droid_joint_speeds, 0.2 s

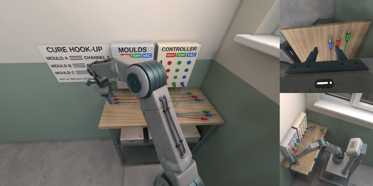R joints -26 33 18 80 -18 77 -43, 511 304 60, -1 -19 -98, 100 -1 -1, 58. Torso joints 319. Base. Camera 8 146 539, 76 -4 -65, -6 -100 0

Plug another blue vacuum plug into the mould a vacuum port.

[0.07, 0.02, -0.02, 0.31, -0.04, -0.33, -0.02, 0.50, 0.000, 0.000, 0.000, 0.00]
